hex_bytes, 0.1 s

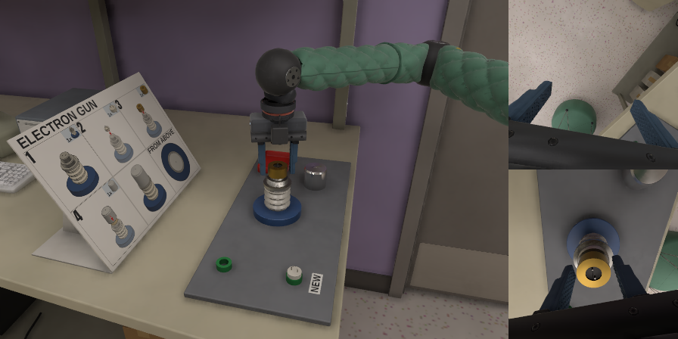R 43 430 761, 0 100 0, 100 0 5, 52. L -278 243 198, 0 100 0, -10 0 99, 110. Camera 557, -1 49 87, 100 2 0

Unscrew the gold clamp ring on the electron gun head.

7FF80080080580A9FB8678007FF800800800800000
